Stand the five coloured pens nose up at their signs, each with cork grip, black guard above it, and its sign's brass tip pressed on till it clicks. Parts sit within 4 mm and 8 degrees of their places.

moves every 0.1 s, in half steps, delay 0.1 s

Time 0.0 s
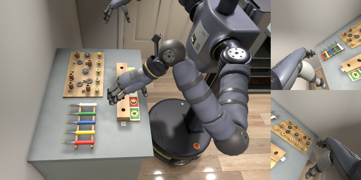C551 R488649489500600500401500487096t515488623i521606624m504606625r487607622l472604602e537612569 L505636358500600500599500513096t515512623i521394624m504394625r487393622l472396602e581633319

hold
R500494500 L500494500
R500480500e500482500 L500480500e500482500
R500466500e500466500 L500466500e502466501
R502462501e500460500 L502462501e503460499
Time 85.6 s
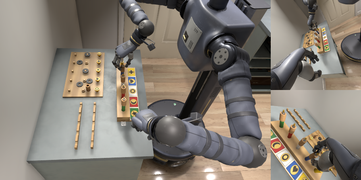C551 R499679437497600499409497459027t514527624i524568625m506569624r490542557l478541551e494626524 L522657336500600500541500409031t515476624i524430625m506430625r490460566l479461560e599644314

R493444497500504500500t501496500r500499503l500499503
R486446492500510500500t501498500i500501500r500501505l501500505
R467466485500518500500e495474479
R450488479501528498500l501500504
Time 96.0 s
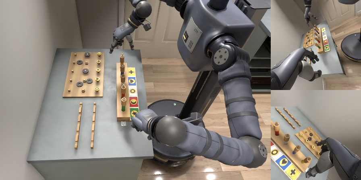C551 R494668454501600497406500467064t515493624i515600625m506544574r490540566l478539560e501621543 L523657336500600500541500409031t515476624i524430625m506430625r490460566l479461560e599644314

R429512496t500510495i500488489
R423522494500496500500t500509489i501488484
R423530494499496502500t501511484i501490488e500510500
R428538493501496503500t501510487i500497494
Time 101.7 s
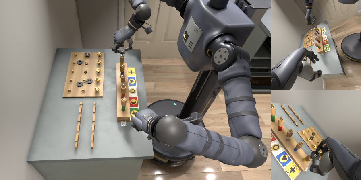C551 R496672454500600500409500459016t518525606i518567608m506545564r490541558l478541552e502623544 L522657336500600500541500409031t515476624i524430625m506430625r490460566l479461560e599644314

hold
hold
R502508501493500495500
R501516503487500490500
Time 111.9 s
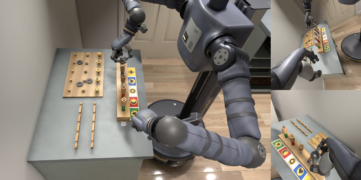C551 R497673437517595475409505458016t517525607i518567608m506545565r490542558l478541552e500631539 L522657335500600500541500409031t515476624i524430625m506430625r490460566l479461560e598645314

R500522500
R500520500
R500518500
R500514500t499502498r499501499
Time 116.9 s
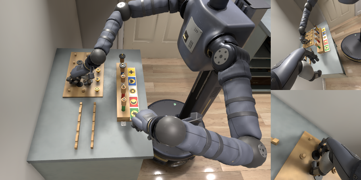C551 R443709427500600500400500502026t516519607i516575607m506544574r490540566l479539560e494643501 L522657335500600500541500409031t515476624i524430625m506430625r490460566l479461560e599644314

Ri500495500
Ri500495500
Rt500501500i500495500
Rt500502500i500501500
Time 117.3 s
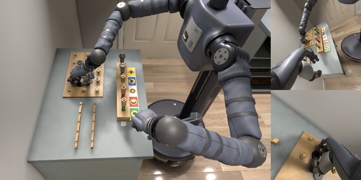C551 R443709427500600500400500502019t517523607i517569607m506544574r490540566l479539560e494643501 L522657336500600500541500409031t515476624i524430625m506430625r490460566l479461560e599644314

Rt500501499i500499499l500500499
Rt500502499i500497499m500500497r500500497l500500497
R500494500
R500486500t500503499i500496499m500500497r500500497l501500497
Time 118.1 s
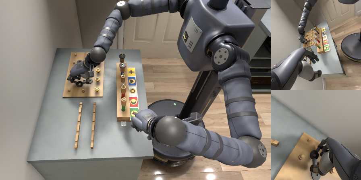C551 R443705427500600500400500501016t517525606i517567607m506544569r490540561l479540555e494641502 L522657335500600500541500409031t515476624i524430625m506430625r490460566l479461560e599644314

R534434496500494500500e492462516
R559428493500490500500e492458521
R579434490500486500500e495464524
R591442488500484500500
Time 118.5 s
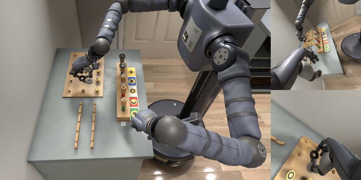C551 R450692426500600500400500497015t517525607i517567607m506544568r490541560l478540555e492634506 L522657336500600500541500409031t515476624i524430625m506430625r490460566l479461560e599644314

R591446488501484498500t500502499i500496499
R591448488501484498500t500503499i501496499m500500499
R592450489501484498500r500501499l500500499
R596454490501482498500t500503498i501495498m500500498r500501498e498474493
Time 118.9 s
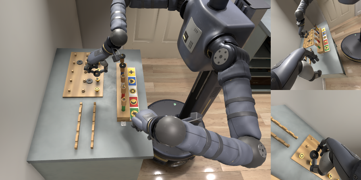C551 R470680423499600500401499485015t517525607i517567608m506544568r490541560l478540555e492629508 L522657336500600500541500409031t515476624i524430625m506430625r490460566l479461560e599644314

R598466491501480498500m500500498l500501498e498480495
R595480492501478498500r500501498e499486487
R580492488501484498500m500501499e500496478 Le498500499
R559500486
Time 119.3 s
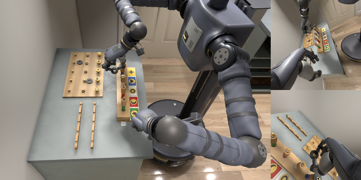C551 R491672421500600500405500470015t517525607i517567608m506544566r490542558l478541553e491625507 L523657336500600500541500409031t515476624i524430625m506430625r490460566l479461560e599644314

R531502491i500496499
R510502497t500501499i500497499m500500501r500500501
Rm500499502r500499502l501499501
R499500502500498500500i501496498l501499502
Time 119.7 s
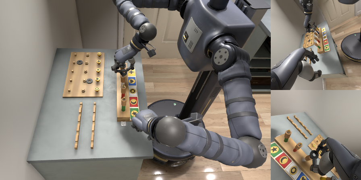C551 R499672419500600500405500468015t517526607i517567608m506545565r490542558l478541552e492625503 L522657335500600500541500409031t515476624i524430625m506430625r490460566l479461560e599644314

R500500500
hold
R500500500498500499500
R499504504489500496500
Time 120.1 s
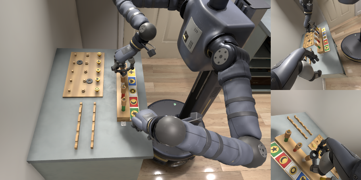C551 R499672419500600500406500467015t517525607i517567608m506544567r490542560l479540554e491625503 L522657336500600500541500409031t515476624i524430625m506430625r490460566l479461560e599644314

R497506507479500494500
R498508510476500495500
R498510510476500495500
R499516504484500496500
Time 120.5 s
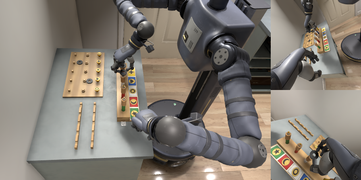C551 R498673420503599488406499467015t517525607i518567608m506544567r490542560l479540554e492629510 L522657336500600500541500409031t515476624i524430625m506430625r490460566l479461560e599644314

R500522500
R501520498
R500516500
R500514500
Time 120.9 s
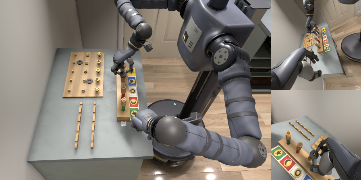C551 R498677420505598481406499467015t517525607i518567608m506544567r490542560l479540554e493634515 L522657335500600500541500409031t515476624i524430625m506430625r490460566l479461560e599644314

R499512502e501498498
hold
R500500500
hold
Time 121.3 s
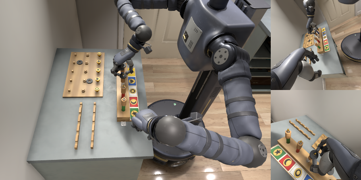C551 R498679420505598481406499467015t517525607i518567608m506544567r490542560l479540554e493634515 L522657336500600500541500409031t515476624i524430625m506430625r490460566l479461560e599644314

hold
Ri500497499m500500501r500500501
Ri500499500r500500501
Rt500499500i500501500m500500499r500500499
Rt500497500i500502500m500500499r500500499
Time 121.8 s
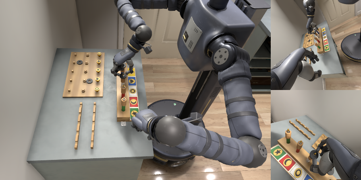C551 R498679420505598481406499467015t517525607i517567608m506544568r490542560l479540554e493634515 L522657336500600500541500409031t515476624i524430625m506430625r490460566l479461560e599644314

Rt500496501i500504500
Rt499493500i499508500m500500503r500500502l500500502
Rt499495500m500500505r499500503l500499503
Rm500500506r499500503l500498503
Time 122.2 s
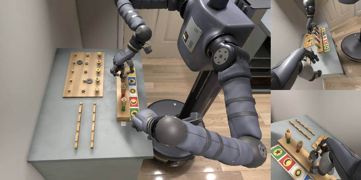C551 R498679420505598481406499467024t517519607i517573608m506544568r490541561l479540555e493634515 L522657336500600500541500409031t515476624i524430625m506430625r490460566l479461560e599644314

R500496500l500499503
R500476500r500500502
R499456502m500500501r500500502
R490454505502494501500m500500501
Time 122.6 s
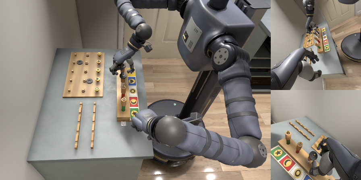C551 R498676420505598481406498467027t516518607i516576608m506544573r490541564l478539559e493633515 L522657336500600500541500409031t515476624i524430625m506430625r490460566l479461560e599644314

R478464507504484501500r500499501
R464482510503476503500r500499501
R452494513503470503500
R449502516505466504500
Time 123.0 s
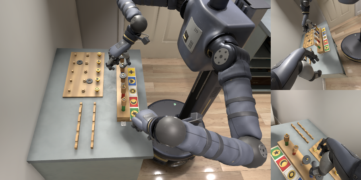C551 R492670422506599484411498454027t516518607i516576608m506544574r490540565l478539559e493629519 L522657335500600500541500409031t515476624i524430625m506430625r490460566l479461560e599644314

R449508516504464506500r500500501
R449518515504464506500e510496536
R449526515504464506500
R447536514504464506500
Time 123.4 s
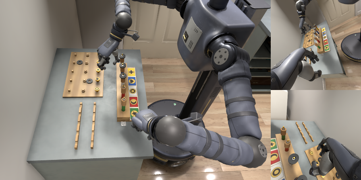C551 R481672425506599489427497432027t516518607i516576608m506544574r490540566l478539559e495628528 L522657336500600500541500409031t515476624i524430625m506430625r490460566l479461560e599644314

R449546516504466506500
R449548515504466506500
R449550515504464506500
R449550515506464507500
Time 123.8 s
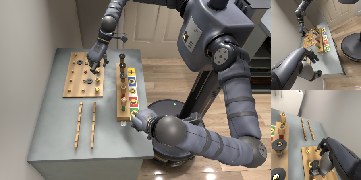C551 R469682429504600494448497415027t516518607i516576608m506544574r490540566l478539559e496630531 L522657336500600500541500409031t515476624i524430625m506430625r490460566l479461560e599644314

R449550515506464507500
R450556513505464504500
R454560512505468504500
R469558509502478505500
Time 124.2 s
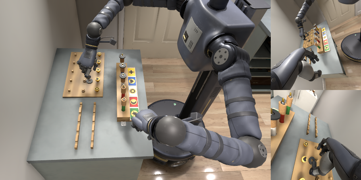C551 R458695432502600499473500404027t516518607i516576608m506544574r490540566l478539559e496636528 L522657336500600500541500409031t515476624i524430625m506430625r490460566l479461560e599644314

R483552506500486504500
R492530503
R497508501
hold
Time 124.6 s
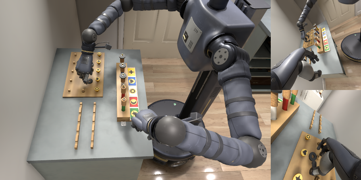C551 R454703433500600500481500402027t516518607i516576608m506544574r490540566l478539559e497642524 L522657336500600500541500409031t515476624i524430625m506430625r490460566l479461560e599644314

hold
R502516501e499500497
R500530500503502499500
R500528500
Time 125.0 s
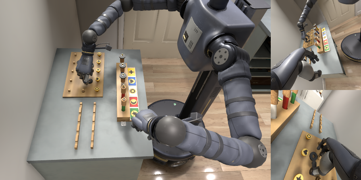C551 R454706433500600500481500402027t516518607i516576608m506544574r490540566l478539559e497642524 L522657336500600500541500409031t515476624i524430625m506430625r490460566l479461560e599644314

R500518500500500500500
hold
hold
Rt500505500i500496500
R500500500t501505500i501495500
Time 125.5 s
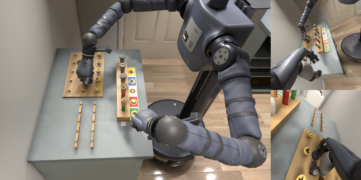C551 R454709433500600501481501402027t516518607i516575608m506544574r490540566l478539559e497644523 L522657336500600500541500409031t515476624i524430625m506430625r490460566l479461560e599644314

Ri501495500
Ri501495500
Rt500501500i500495500
Ri500495500
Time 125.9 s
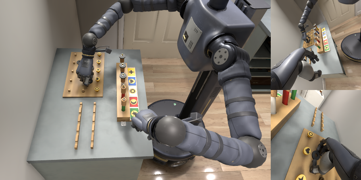C551 R454709433500600501481501402019t517523607i517569608m506544574r490540566l478539559e497644523 L522657336500600500541500409031t515476624i524430625m506430625r490460566l479461560e599644314

Rt500503500i500495500
Rt500501499i500499499
Rt500504498i500497498m500500497r500500497l501501498
Ri501497498
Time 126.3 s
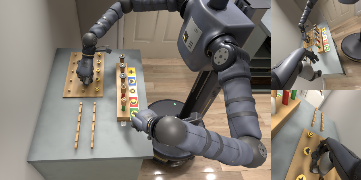C551 R454709433500600501481501402017t517523607i517566608m506544574r490540566l478539559e497644523 L522657336500600500541500409031t515476624i524430625m506430625r490460566l479461560e599644314

R500500500t500504499i501495498m500500497r500500497l501501497
R500494500m500500497r500500497
R500488500m500500497l500500498
R500482500m500500497r500500497l500500498
